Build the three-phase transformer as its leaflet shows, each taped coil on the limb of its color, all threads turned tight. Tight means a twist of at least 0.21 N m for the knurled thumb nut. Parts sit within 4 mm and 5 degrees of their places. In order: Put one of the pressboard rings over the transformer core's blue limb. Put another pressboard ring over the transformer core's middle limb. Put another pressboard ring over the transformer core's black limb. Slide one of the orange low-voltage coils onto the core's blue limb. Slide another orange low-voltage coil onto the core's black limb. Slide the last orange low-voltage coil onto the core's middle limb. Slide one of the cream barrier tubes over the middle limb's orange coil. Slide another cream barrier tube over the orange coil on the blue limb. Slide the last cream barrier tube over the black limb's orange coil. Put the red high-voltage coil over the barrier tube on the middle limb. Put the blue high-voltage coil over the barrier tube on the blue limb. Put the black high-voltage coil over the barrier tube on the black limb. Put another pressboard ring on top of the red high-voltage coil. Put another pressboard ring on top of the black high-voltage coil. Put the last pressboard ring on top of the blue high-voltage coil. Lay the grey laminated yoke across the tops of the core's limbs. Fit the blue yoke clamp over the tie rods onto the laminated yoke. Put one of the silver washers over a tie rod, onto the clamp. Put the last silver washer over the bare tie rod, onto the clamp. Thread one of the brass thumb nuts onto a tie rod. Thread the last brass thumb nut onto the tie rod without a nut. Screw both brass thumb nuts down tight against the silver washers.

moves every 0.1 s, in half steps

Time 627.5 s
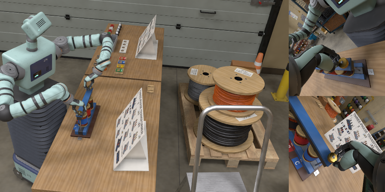C535 R425771587500600500597500524009t506531602i519557605m505546601e337747555 L429771653500600500584500553000t508457599i520450605m505452604e445721737

Rt510522490i499484495m500497498 L500498517t507493497i498511496m499508496
Rt511519492i499481494m500494498 L501498521500500500500t505509503i499500499m499498499
Rt511513495i499484495m500495499 L500496523t503524505i500491500m500488501
Rt511510497i498485496m500496500 Lt503529506i500488500m500487501
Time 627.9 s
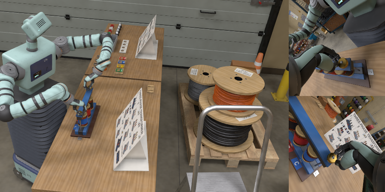C535 R425771587501600500597499524001t503537600i520555605m505546602e337747555 L429771653499600500584500554000t507456597i520447605m505447604e445721738

Rt510506499i498488497m500499500 L500498519500498500500t504534507i500488500
Rt510502501i499490498m500501501 Lt509535506i499495500m500496500
Rt510499502i500492498m500502501 L500504513500494500500t511529504
Rt510498502i500494499m500504502 L498496507500486500500t507507501i500501500
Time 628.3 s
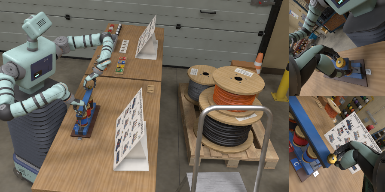C535 R426771588501600500597499524004t502533601i520554606m505545603e337747555 L429771655499600500583500556043t512492604i520437605m505438605e445721739

Rt511498502i500495499 L496496506499458498500t501494500
Rt511497502i499496499m500503501 L496496508499424498500t499490500
Ri499496499 L496494508499406498500t498492500
Rt512496503 L498494505497404499500e479452531
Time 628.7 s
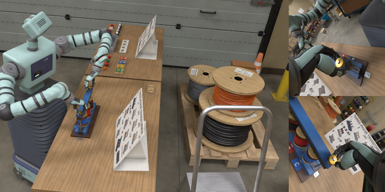C535 R425770589501600500597499525007t500533601i520554606m505551605e337747555 L429771656500600501546499589036t513486605i520437605m505438605e442716748

R491498512t512495503i500497499 L495494504496434501500
L495494504496474501500
Rm501500500
hold
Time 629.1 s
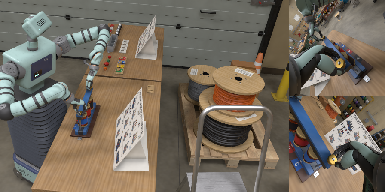C535 R425770589501600500597499525008t500533601i521555606m505551605e337746555 L429771656499600500518501598034t513484605i520437605m505438605e440711750

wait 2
Rt513494503
L494494506
L494494506502498499500
L496496506
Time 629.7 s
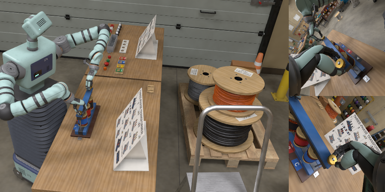C535 R425770589501600500597499525008t500533601i521554606m506551605e337746555 L429770656499600500517500599034t513484605i520437605m505438605e440711750

hold
hold
Lt500497500i500503500m500503500
L498496505497502499500t500491500i500509500m500509500
Lt500496500i500501500m500501500
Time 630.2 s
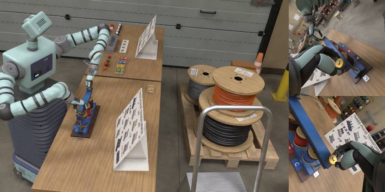C535 R425770589501600500597499525008t500532601i521554606m506551605e337746555 L429771656500600500517500598028t513481605i520441605m505441605e440711751

L497496503500502500500t501486497i499506499m500506498
L497496503500502500500t503473490i498512496m500510495
L497496503500504500500t504466484i498517494m499515493
L494494502500510500500i498517494m499513494
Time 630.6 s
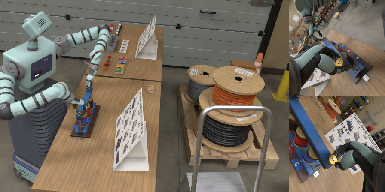C535 R425770589501600500597499525008t500532601i521554606m506551605e337746555 L429771656499600500520500598021t513477604i520442605m505444604e440711751

L496494501500520500500t504466484i497519494m500515494
L496496499500548500500m500515494
L494494500499576498500t502466484
L492494503498588501500i498519493
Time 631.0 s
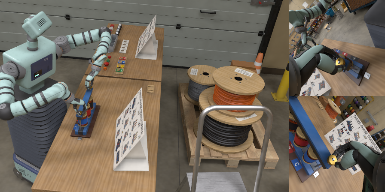C535 R425770589501600500597499525008t500532601i521554606m506551605e337746555 L430771656500600501545499589021t518477604i519442605m504446604e442716747

L492496503498586501500t496466484i499520493m501512495e518530438
L491494503498554501500
L487494507500520500500t494467484i499522492m501508496
hold
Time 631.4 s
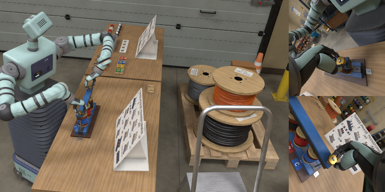C535 R425771589500600500597500525013t501528603i521554606m506551605e337746555 L430771655499600500581500559018t521477604i520441605m504451603e445720740

Lt492466483m501506497
R496494506
hold
Lt491466483
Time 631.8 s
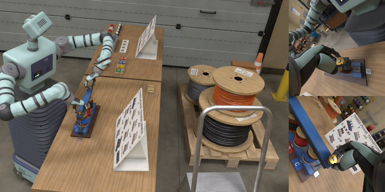C535 R425770588500600500597500525018t505523604i521555606m506552605e337746555 L430771655500600500581500559018t520477604i522442605m504450603e445720740

hold
Rt506503500i499497500m499500500
R493496511t503501500i500499500m499500500 Lt505468484i495519494m500509495
R492496513t500499500i500500499m500501500 Lt513480491i495520494m500510495
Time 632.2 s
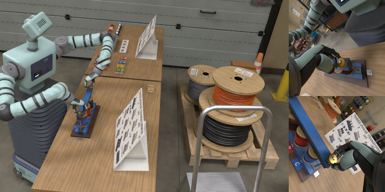C535 R425770588501600501597499525019t505523604i521556607m505552605e337746555 L429771654499600500581500558000t504455595i521447604m505452602e445720739

R494498513498498501500i500500499m501501500 Lt511492498i497515495m500510496
R498498511499496503500t500498500i500500499m501501499 Lt511494499i498514496m500509497
R498498511501492502500t500497500i500501500m501501499 Lt510499502i498511497m499506498
R497496510500484500500t500495500i499503500m500503500 Lt509504504i499508498m499504499
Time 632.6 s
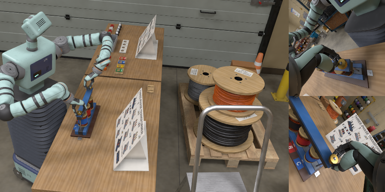C535 R424771589500600501596500528024t505520604i521558606m506556606e337747555 L428770654499600500582500558000t504455597i520448606m506451604e445720739

R496496508498456501500t504493500i499507500m500508500 Lt509508505i499506498m499502499
R498496505498426501500t506496500i499504499m500508499 Lt510511505i499505498m500501499
R499496504500412500500t506498500 Lt510513506i499503499
R499496504500412500500t504500500m500501500 Lt510514506m500500499
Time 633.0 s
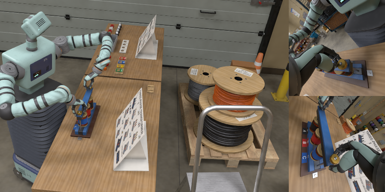C535 R424771589500600500572500570036t510515604i520563605m506565605e341745556 L428770654500600500582500557000t503456597i520447605m505450604e445720739

R500494506500440500500t502501500m500498500 Lt510515507i500502499m500499500
R500494506
Rt501501500 Lt510516507
Li500502500
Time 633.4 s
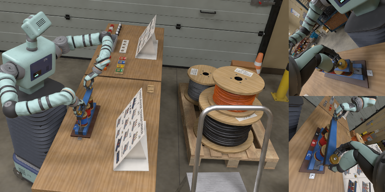C535 R424771589500600501551500586035t512516604i520563605m506563605e345743557 L428770654500600500582500557000t503456597i520447605m506449605e445720739

Lt510516507
Lt510516507
R501496508
R501496510
R501494510
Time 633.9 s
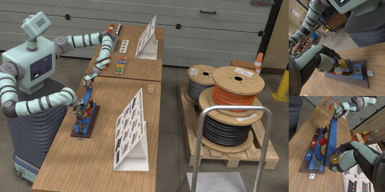C535 R424771589500600500551500586034t512516604i520563605m506563605e345743557 L428770654500600500582500557000t503456597i520447606m506449605e445720739

Lt510517507
hold
hold
R500496506t500504500i500497500m500497500
Rt500509500i500491500m500491500
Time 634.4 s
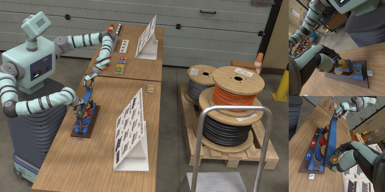C535 R424771590500600500551500586031t512518604i520561605m506561605e345743557 L428770654500600500582500557000t503456597i520447606m506449605e445720739

Rt500504500i500496500m500496500
R500496506499502498500t501509498i499498500m499497499
Rt502522493i499493498m499493497
R500496506500504500500t504533485i498486495m499486493
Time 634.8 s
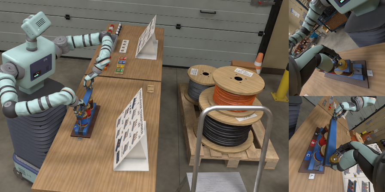C535 R424771589500600500552499585023t512522604i520558605m505557604e345744557 L428770654500600500582500557000t503457597i520447606m506449605e445720739

R501496508500510500500t504533485i498485495
R501494510498518501500t504534484i498483494m500484493
R501494510498530501500m500484494
R503494509500540500500
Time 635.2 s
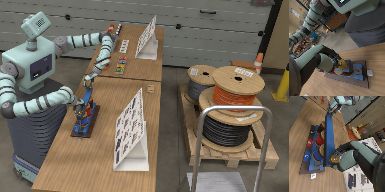C535 R424771590500600500566500575021t509523604i521556604m506557604e343744556 L428770654500600500582500557000t503457597i520447606m506449605e445720739

R503494508500546500500t508534484i497485495
R503494508499544498500
R503494508499528498500t512534484
R503494508
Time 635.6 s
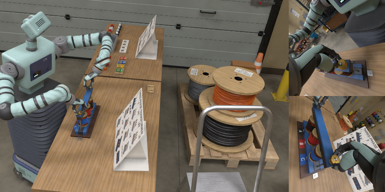C535 R424771590500600500583500556020t505523603i521555604m507557605e339746555 L428770654500600500582500557000t503457597i520447606m506449605e445720739

Rt515534483m497483492
hold
R500496506t516535483 L500498506500500500500
Ri497485494m501486494
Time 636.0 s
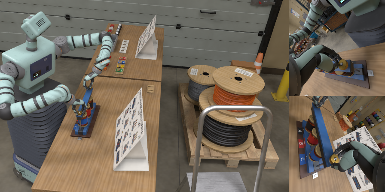C535 R424771589500600500583500556019t506523603i521555604m503555604e339746555 L428769654499600500582501557000t504459599i520448606m506449605e445720739

Lt509514506
Lt508513506
hold
Rt515534484 Lt506512505m500501500
Rt508517495i498492498m499493498 Lt507514506i499500500m500499501
Rt499500500i500500501m499500500 Lt506519505i500495500m500494501
Rt500499500i500501500m500501500 Lt507524505i500490500m500489500
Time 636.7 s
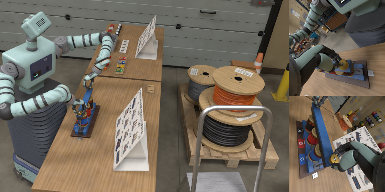C535 R424771589500600500583500556022t507522604i521556605m505556604e339746555 L428769654499600500582501557000t504459599i520447606m506447606e445720738

Rt501499500i500502500m501501500 Lt507526505i500490500m500489500
Rt502499500i500502500m501502500 Lt509528506
Rt502498500i500503500m500503500 Lt512528505m500497500
Rt504493500i500506500m500507500 Lt513523503
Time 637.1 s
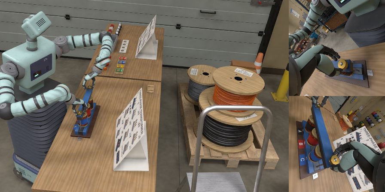C535 R424771590500600500583500556027t506519604i521558605m506558605e339746555 L428769655500600500582500557031t506480603i520437606m506437606e445720739

Rt507494500 Lt508508500
Rt507496500i499503500m500503500 Lt500496500
Rt504500500 Lt497492500
Rt501502500 Lt497493500
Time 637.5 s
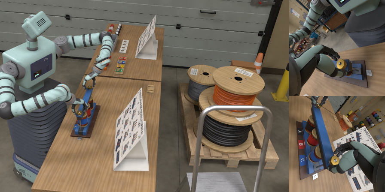C535 R424771590500600500583500556039t513513604i520564605m506564605e339746555 L428770655500600500582500557040t514489605i520437606m506436605e445720739

Lt498496500
hold
hold
Rt500501501
Rm500500501
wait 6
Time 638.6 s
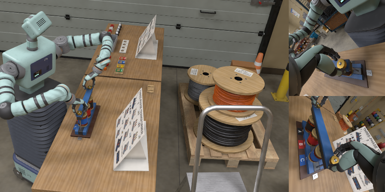C535 R424771590500600500583500556036t513515605i520564605m506564606e339746555 L428770655500600500582500557037t513486605i520437606m506436605e445720738

R497498497 L500498500
hold
hold
hold
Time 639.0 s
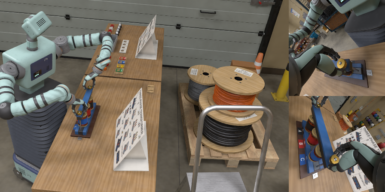C535 R424771590500600500583500556036t513515605i520564605m506564606e338746555 L429770655500600500582500557037t513486605i520437606m506436605e445720738

R495476498t500497500i500503501m500503500 L498476494500496500500t500502500i500497500m500497500
R490458491 L498458488500490500500
R482460479i500502500 L494464479500484500500i500497500
R472472463 L495476468500480500500
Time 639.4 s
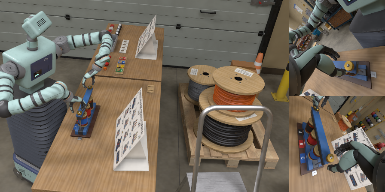C535 R421764586501600500583500556041t513513605i520566605m506567606e337742554 L428763651499600500577501564041t512487605i520434606m506433605e444717737

R462484446 L495486455500474500500
R452492432 L494492447500468500500
R445496424 L493496445500464500500
R442498421 L492498443499464498500e495480463
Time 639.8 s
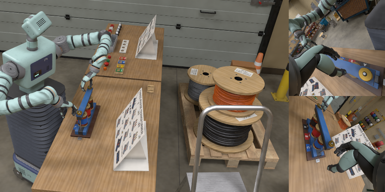C535 R411763570501600500583499556042t513513605i520566605m506567606e325740551 L428762639499600501558500581041t512487605i520433606m506433605e444714730

R442498421 L493498445499464498500e492472460
R442498421 L495498444497462499500
R443498423 L495500444497462499500
R445496424 L495498444497464499500
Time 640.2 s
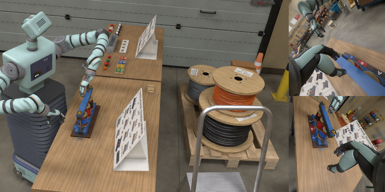C535 R398763552501600500583499556042t513513605i520566605m506567606e312737550 L427763626499600500533500594042t512487605i520433606m506433605e442708720

R450498431 L495498444499464498500
R456498441 L495498444499462498500
R466498457 L493498445497462499500
R477496470 L495498444497462499500
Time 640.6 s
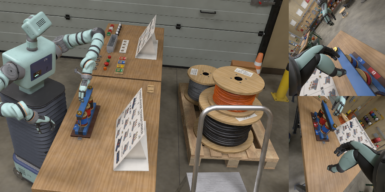C535 R390763539501600500583499556042t513513605i520566605m506567606e306734550 L425763612499600500505500600042t512487605i520433606m506433605e437701708

R489496487 L496498446499462498500
L495498444499464498500e451466433
L495498444497464499500e450476431
R497496503 L496498446497462499500e449484433
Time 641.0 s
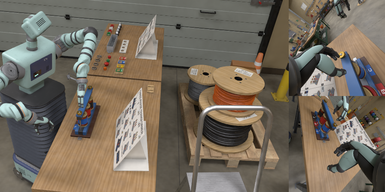C535 R389763538500600500583500556042t513513605i520566605m506567606e305733550 L425763601499600500481500598042t512487605i520433606m506433605e427694694

L495500451499466498500
L495502457499470498500
L497504467499478498500
L496502478497484499500
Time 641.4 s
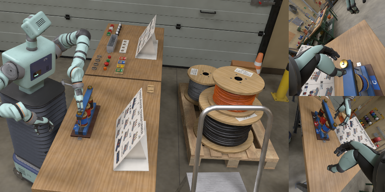C535 R389763538500600500583500556042t513513605i520566605m506567606e305733550 L424764590499600500459499591042t512487605i520433606m506433605e418693682

L499500492
R499496504 L498498501499498498500
hold
hold
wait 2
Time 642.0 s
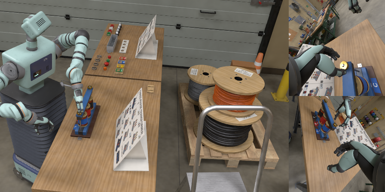C535 R389763538500600500583500556042t513513605i520566605m506567606e305733550 L424764589500600500456500590042t512487605i520433606m506433605e416693680

L501496504
L502498506
hold
hold
hold
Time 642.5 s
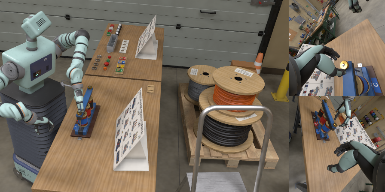C535 R389763538500600500583500556042t513513605i520566605m506567606e305733550 L424765589500600500456500590042t512487605i520433606m506433605e416694680

L497510503t500496500i500502500m500502500
L497522503t501487498i500506499m500506499
L498524505t500496499i500502499m500502499
L498518505t500502500i500501500m500501500
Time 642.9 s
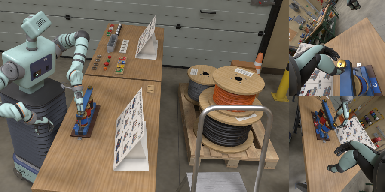C535 R389763538500600500583500556042t513513605i520566605m506567606e305733550 L424769589500600500456500590030t513480604i520437605m506437605e416695679

L499508503t500506501
L499500503
hold
hold
L501498504t500496500i500503500m500503500
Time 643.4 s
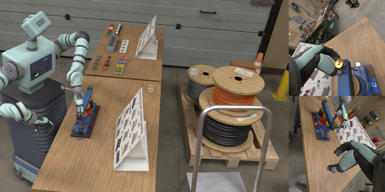C535 R389763538500600500583500556042t513513605i520566605m506567606e305733550 L424770589500600500456500590036t513485605i520437605m506436605e416696679

Lt500490500i500508500m500508500
L499496504500502500500t500495500i500505500m500504500
L499496504t501489498i500505499m500504499
L499498504500502500500t502478492i499509497m499509496
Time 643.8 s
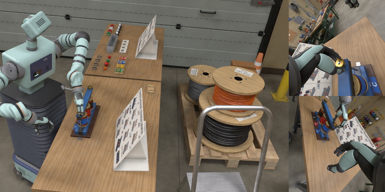C535 R389763538500600500583500556042t513513605i520566605m506567606e305733550 L424770590500600500457500590025t513480605i520442605m506442605e417696679

L499496503500504500500t503466485i498516495m499515494
L499496503500510500500t503466484i498517494m499515493
L501496502498520501500t503466484i498519494m500516494
L498496501500546500500
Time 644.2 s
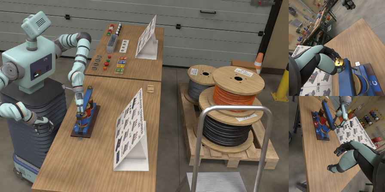C535 R389763538500600500583500556042t513513605i520566605m506567606e305733550 L424770590500600500465500594021t515477604i521443605m505444604e420698681

L497496499500570500500m500515494
L498496501499582503500t499466483
L499496503498580501500
L501496502498550501500
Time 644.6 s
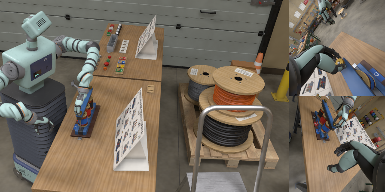C535 R389763538500600500583500556042t513513605i520566605m506567606e305733550 L424770589500600501513500599019t522476604i522445605m504445604e431717685

Lt491467484i496516494
hold
Lt488467484
Lt492473489i498513496m500510496
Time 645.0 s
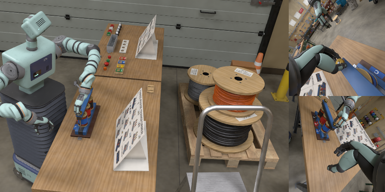C535 R389763538500600500583500556042t513513605i520566605m506567606e305733550 L424770589500600500527500596018t524476604i520444605m504446604e431720684

Lt496491498i500504499m500504499
Lt501501500i501499500m500501500
Lt501501500i501499500m501500500
Lt500501500i500499500m500498500
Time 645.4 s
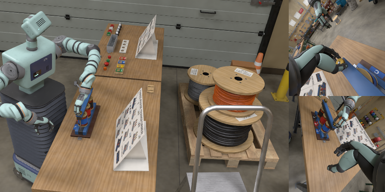C535 R389763538500600500583500556042t513513605i520566605m506567606e305733550 L425770589500600500527500596022t525478604i521442605m504445605e431720684

Lt499501500i500498500
Lt497506500i500495500m500494500
L497496503t492513500i500489500m501487500
Lt491513500i500489500m501487500
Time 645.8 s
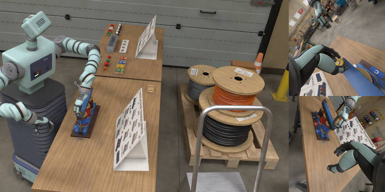C535 R389763538500600500583500556042t513513605i520566605m506567606e305733550 L424770589500600500527500596030t524482604i521438605m504440605e431720684

Lt492508500m501492500
Lt495503500
hold
Lt498500500
L499496504
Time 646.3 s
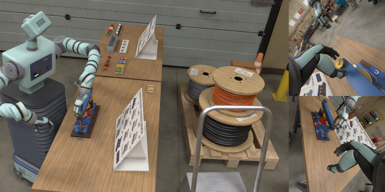C535 R389763538500600500583500556042t513513605i520566605m506567606e305733550 L424770589500600500527500596050t514492604i521429605m505430605e431720684

L499492504e497496497
L499476509e498486501
L499460515e501478508
L501454533
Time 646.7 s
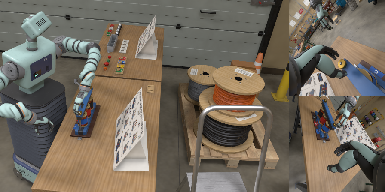C535 R389763538500600500583500556042t513513605i520566605m506567606e305733550 L424766590500600500527500596050t513492604i521429605m505430605e432716686

L502452552
L504450571
L506450583
L507456578
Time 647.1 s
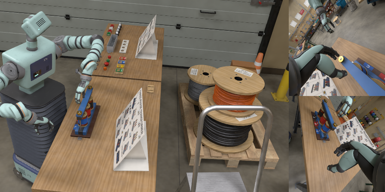C535 R389763538500600500583500556042t513513605i520566605m506567606e305733550 L425756604500600499527501596050t513492604i521429605m505430605e437708700

L505462568
L502470552e505478545
L501480538e502484529
L499488522e503498514
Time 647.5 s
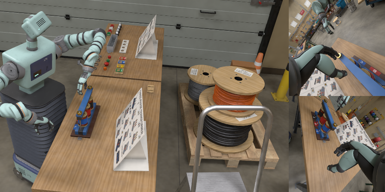C535 R389763538500600500583500556042t513513605i520566605m506567606e305733550 L426750616500600499527501596050t513492604i521429605m505430605e439703711

L499494509
hold
hold
L499496503500498500500
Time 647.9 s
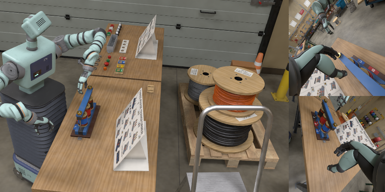C535 R389763538500600500583500556042t513513605i520566605m506567606e305733550 L426749617500600500527500596050t513492604i521429605m505430605e439703712

hold
hold
L499498504
hold
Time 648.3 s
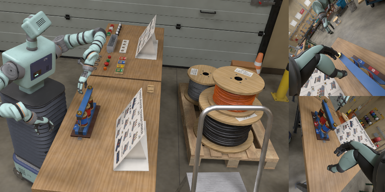C535 R389763538500600500583500556042t513513605i520566605m506567606e305733550 L426749617500600500526500596050t513492604i521429605m505430605e439703712

hold
hold
hold
hold
